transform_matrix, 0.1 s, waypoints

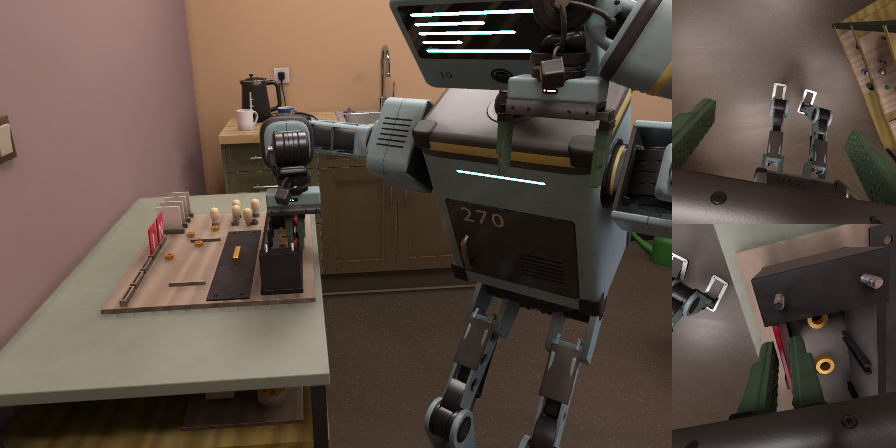R 333 -375 102, 0 0 -100, 68 -73 0, 12. L 401 161 353, 0 0 -100, 0 -100 0, 110. Base. Camera 1127 391 546, -73 -60 -34, -63 78 -3
right matrix: 0.733 0.681 -0.004 0.333 0.681 -0.733 -0.001 -0.375 -0.003 -0.002 -1.000 0.102; gripper: 0.012
left matrix: 1.000 -0.001 0.000 0.401 -0.001 -1.000 -0.001 0.161 0.000 0.001 -1.000 0.353; gripper: 0.110
base: 0.000 0.000 0.000

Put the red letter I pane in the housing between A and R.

right matrix: 0.738 0.674 0.002 0.334 0.674 -0.738 -0.005 -0.379 -0.003 0.005 -1.000 0.117
left matrix: 1.000 -0.001 -0.001 0.401 -0.001 -1.000 -0.002 0.161 -0.001 0.002 -1.000 0.354
